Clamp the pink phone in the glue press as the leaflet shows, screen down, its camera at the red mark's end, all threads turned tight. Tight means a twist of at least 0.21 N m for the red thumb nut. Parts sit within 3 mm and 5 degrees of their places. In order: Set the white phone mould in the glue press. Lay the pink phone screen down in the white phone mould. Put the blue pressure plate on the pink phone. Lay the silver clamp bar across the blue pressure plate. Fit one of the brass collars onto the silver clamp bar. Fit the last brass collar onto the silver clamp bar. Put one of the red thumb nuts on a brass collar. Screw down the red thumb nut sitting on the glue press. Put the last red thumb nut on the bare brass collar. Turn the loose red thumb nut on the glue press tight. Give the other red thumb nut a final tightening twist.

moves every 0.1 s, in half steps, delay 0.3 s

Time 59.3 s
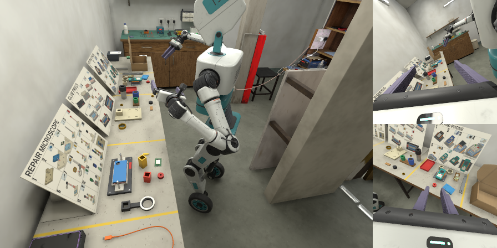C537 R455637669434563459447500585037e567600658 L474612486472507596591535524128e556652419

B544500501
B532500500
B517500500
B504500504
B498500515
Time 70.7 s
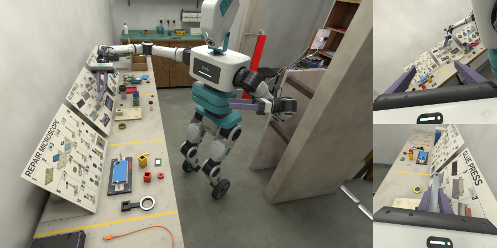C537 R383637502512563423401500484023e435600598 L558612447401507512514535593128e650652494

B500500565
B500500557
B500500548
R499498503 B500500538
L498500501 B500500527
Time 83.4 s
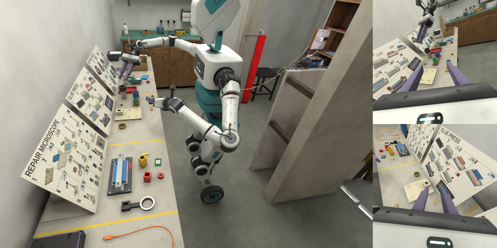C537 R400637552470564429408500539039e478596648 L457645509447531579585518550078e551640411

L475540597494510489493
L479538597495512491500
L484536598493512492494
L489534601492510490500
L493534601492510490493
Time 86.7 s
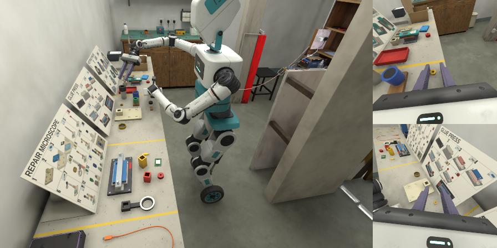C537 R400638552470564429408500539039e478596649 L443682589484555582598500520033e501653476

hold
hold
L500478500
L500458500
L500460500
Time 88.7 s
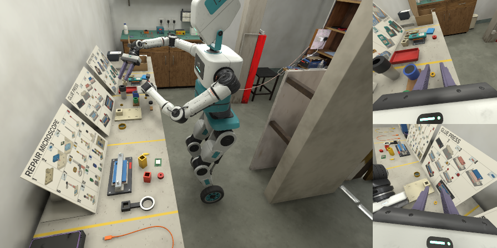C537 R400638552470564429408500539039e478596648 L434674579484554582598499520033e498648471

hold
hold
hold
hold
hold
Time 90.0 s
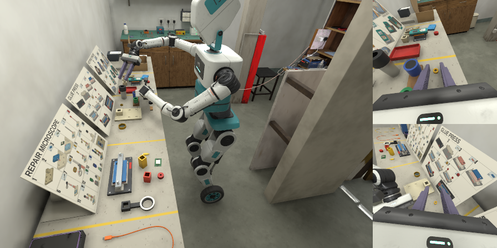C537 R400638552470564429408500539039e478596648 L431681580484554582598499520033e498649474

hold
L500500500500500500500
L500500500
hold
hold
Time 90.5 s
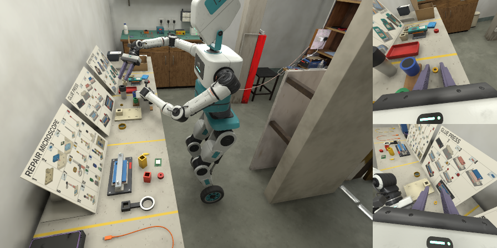C537 R400638552470564429408500539039e478596648 L431684582483555582598500521033e498650476

L500500500500500500467
hold
hold
hold
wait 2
L500492500
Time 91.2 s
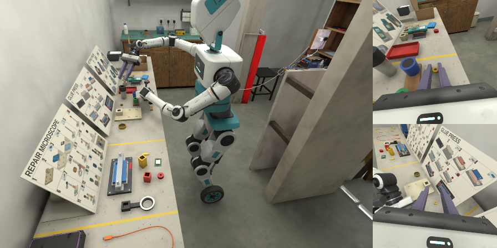C537 R400638552470564429408500539039e478596648 L431684582483555582598500520019e498650476

L500476500e497498499
L499456485500496500500e498496482
L498438463500490500500e498494456
L497430438500484500500
L495430426500480500500
L495432420500480500500
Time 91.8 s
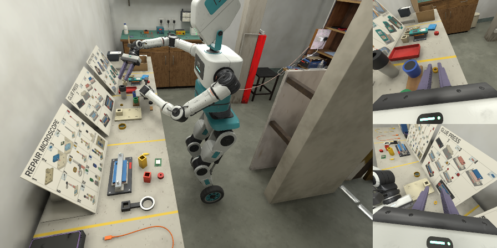C537 R400638552470564429408500539039e478596649 L431679580482555582598500522019e498649474

L495434415500478500500
L496438411502478499500
L495444407502478499500
L495454403499478498500
L494460399499476498500
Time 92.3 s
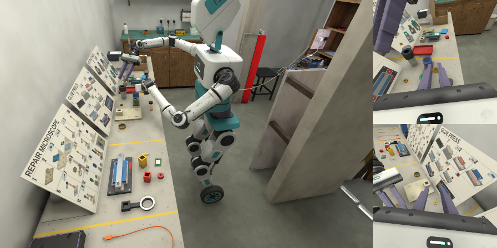C537 R400638552470564429408500539039e478597649 L430659560466555577592500540019e500646455

L495466396500476500500
L497472394500478500500e539494445
L494476392500478500500
L494480392500478500500
L496484392499478498500
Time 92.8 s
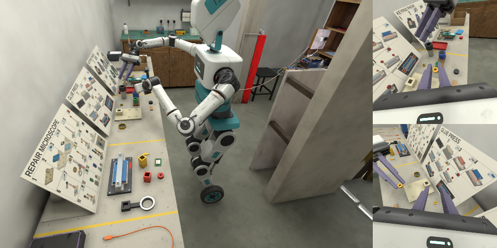C537 R400638552470564429408500539039e478597649 L429647532450555567580500560019e508643437

L498488391499478498500
L497490389500476500500
L497492389500476500500
L497498389500478500500
L495500390498478501500
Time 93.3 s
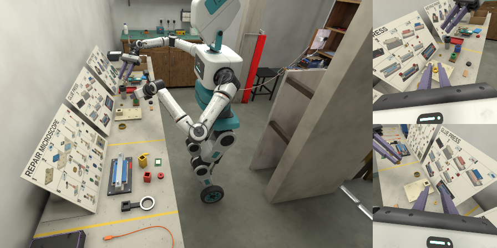C537 R400638552470564429408500539039e478597649 L428641502437555555565499576019e522640422

L495504390498476501500
L497510389500476500500
L499516389500476500500
L498522391500476500500
L497532394500476500500
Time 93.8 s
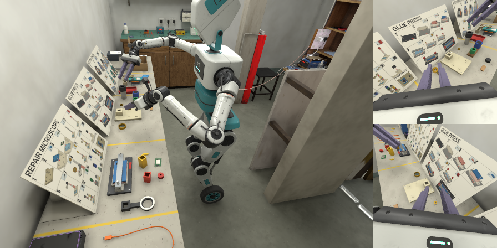C537 R400638552470564429408500539039e478597649 L428641471426555539547500588019e538635411

L497542396500476500500
L501548399498476501500
L500552403498476501500
L500554411500476500500
L499548420500480500500
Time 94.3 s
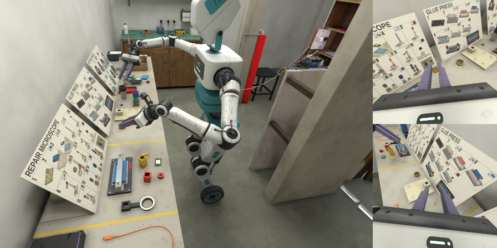C537 R400638552470564429408500539039e478597649 L427649440419555522526499597019e552630406

L500540443500486500500
L501532472
L499520492497496499500
L500510500
L501502502500500500500
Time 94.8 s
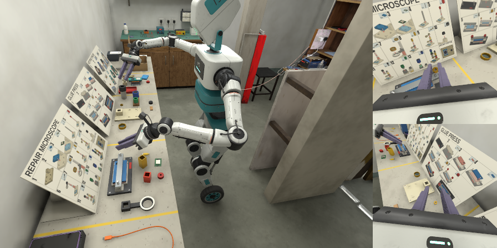C537 R400638552470564429408500539039e478597649 L428662418417555507507499600019e559630406

hold
hold
hold
hold
hold
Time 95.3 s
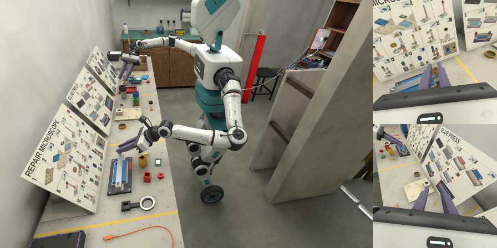C537 R400638552470564429408500539039e478597648 L428665417417555505506500600019e559631406

L480500485
L463502472
L465508476
L478514484
L489514491
L497512497
L500508500
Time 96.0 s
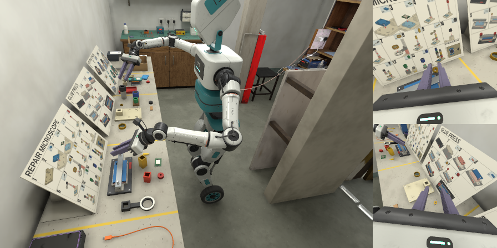C537 R400638552470564429408500539039e478597648 L422666413417555505506500600019e553634408

L500504500
hold
hold
hold
hold
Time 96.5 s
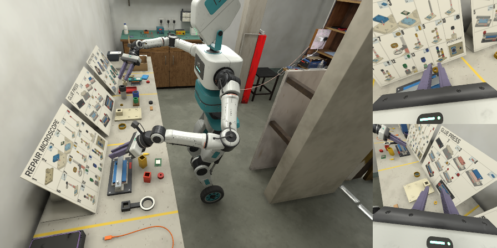C537 R400637552470564429408500539039e478597648 L421668411417555505506500600019e552636409

hold
L500508500
L502516499
L500516500
L500512500
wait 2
L500500500
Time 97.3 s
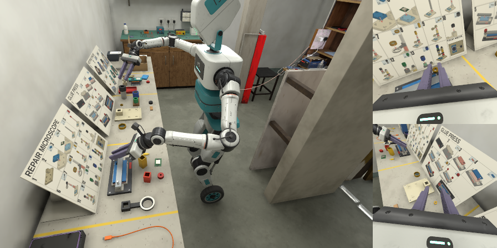C537 R400638552470564429408500539039e478597648 L421671411417555505506500600019e552636409

hold
L500500500500500500516
hold
hold
hold
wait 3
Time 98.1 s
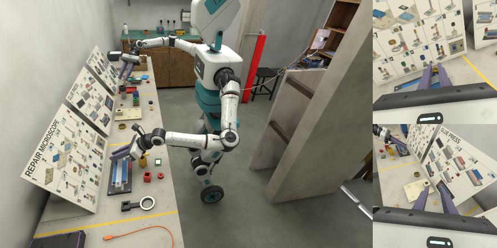C537 R400638552470564429408500539039e478597648 L421672411417555505506500600029e552637409

hold
hold
hold
L500488500
L499476503
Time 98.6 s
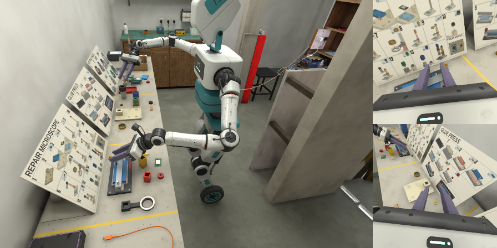C537 R400638552470564429408500539039e478597648 L421672411417555505506500600035e552637409

L491474511499508498500
L484482522500516494500
L476506535499522492500
L472530543500526494500
L473538540498522494500
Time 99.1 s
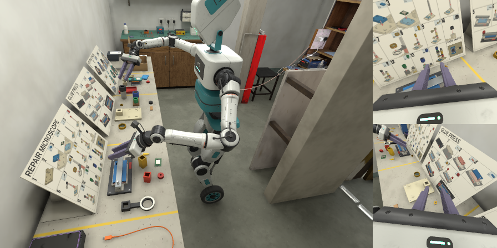C537 R400637552470564429408500539039e478597648 L420668412417555507508500600035e551635409

L476538531499518496500
L483530518499510498500
L490522508
hold
L500502500500500500500
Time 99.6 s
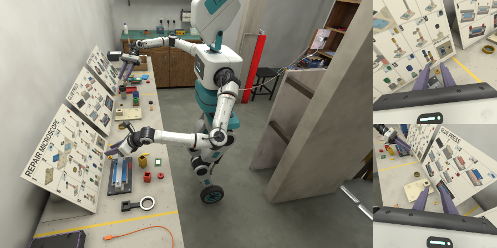C537 R400638552470564429408500539039e478597648 L413674422424560523529500596035e539639413

hold
hold
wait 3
L498504501498500494500
L496510501496500489500
L494516502496500489500
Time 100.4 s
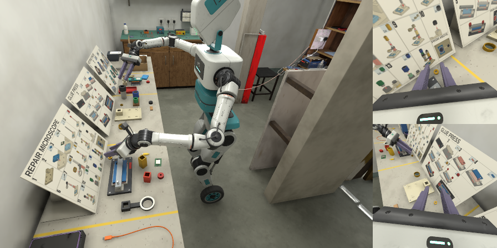C537 R400638552470564429408500539039e478597648 L412677423424561524530500595035e537640414

L496522501498500492500
L496524501499500496500
L496522501
L498514501
L500510500
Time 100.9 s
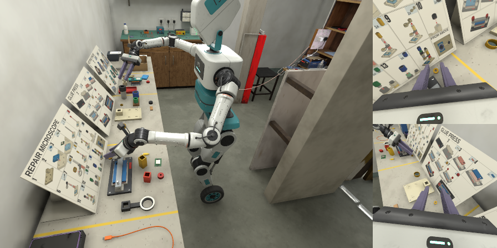C537 R400638552470564429408500539039e478597648 L411681424429567523530500595035e533639415

hold
hold
hold
L500500500500500500465
hold
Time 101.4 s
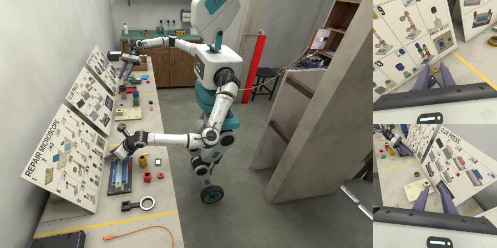C537 R400638552470564429408500539039e478597648 L410684424429567523530500595035e533640416

hold
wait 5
L500492500
L500480500
L502460499500498500500
L508436498500494500500
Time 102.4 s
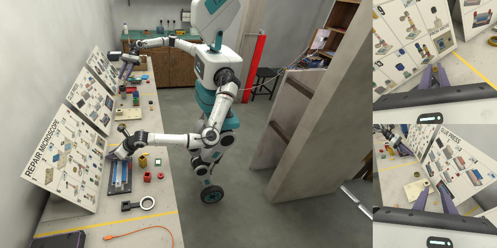C537 R400638552470564429408500539039e478597648 L410684424429567523530500595017e533640416

L516420492500488500500
L528416489499484498500
L542426486499482498500
L556440484500480500500
L558472483502480499500
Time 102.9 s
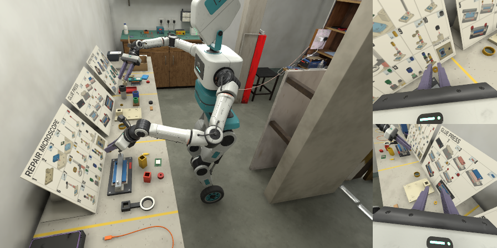C537 R400638552470564429408500539039e478597648 L413668423428567517523500597017e535636413

L550516486502484499500
L532538489500488500500
L513534496
L502520499
L500510500
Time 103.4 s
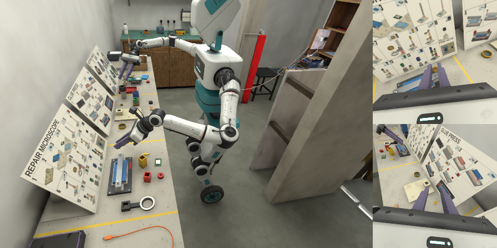C537 R400638552470564429408500539039e478597648 L427661419426567504506500600017e549628406

hold
hold
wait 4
L496506499
L493512498
L494514500
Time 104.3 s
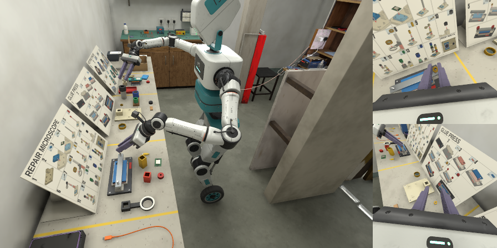C537 R400638552470564429408500539039e478597648 L428665418426567503504500600017e551629406

L497512499
L499510498
L500508500
hold
L500508500
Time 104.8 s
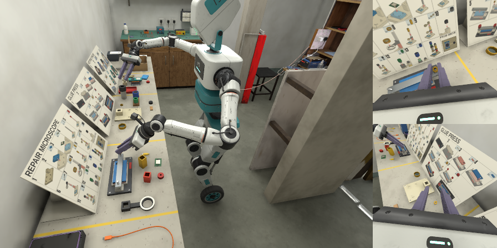C537 R400638552470564429408500539039e478597648 L426668418426567503504500600017e550630406

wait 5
L503508501
L503506503
hold
hold
hold
L501506502
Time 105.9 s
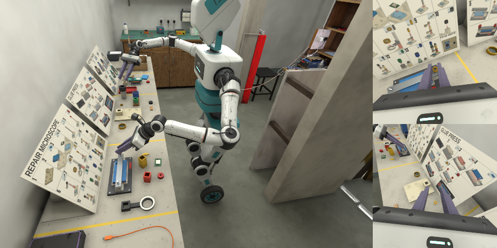C537 R400638552470564429408500539039e478597648 L426668418426567503504500600017e551630406

L498506501
hold
L499506498
L499506496
L501506496
L503506497
L506506498
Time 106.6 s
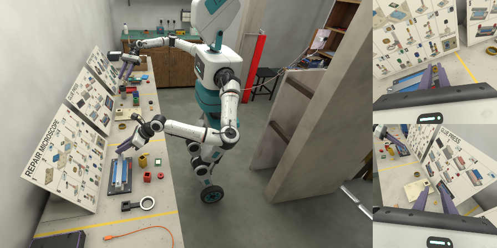C537 R400637552470564429408500539039e478597648 L426668418426567503505500600017e550630407

hold
L503506503
hold
L501506502
L500506500
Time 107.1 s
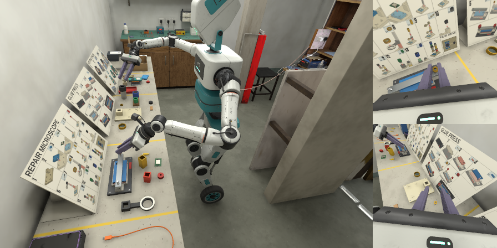C537 R400637552470564429408500539039e478597648 L427668418426567503505500600017e551630406

hold
hold
hold
L500508500
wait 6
L497508499
L495508497
hold
hold
